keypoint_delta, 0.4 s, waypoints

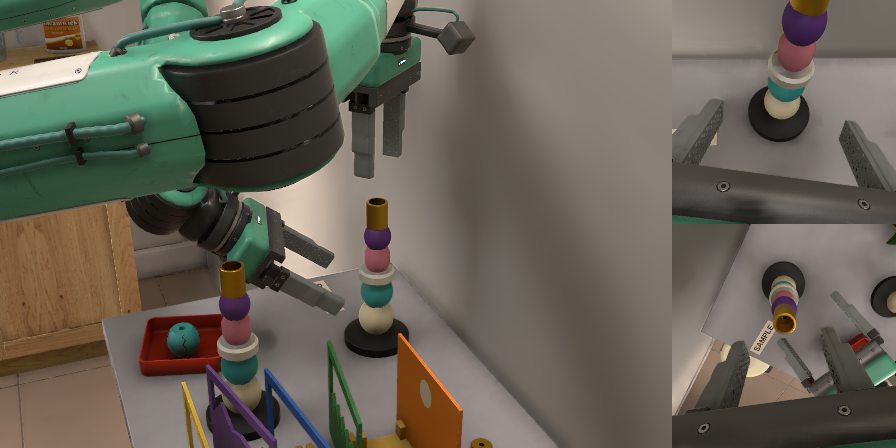R 41 353 892, -1 100 0, -47 -1 -88, 60. L -19 503 885, 82 57 9, 11 0 -99, 98. Camera 590, -1 44 90, 100 2 0

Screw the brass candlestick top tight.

R501482500499501500499501500 L486478498500501500500501500
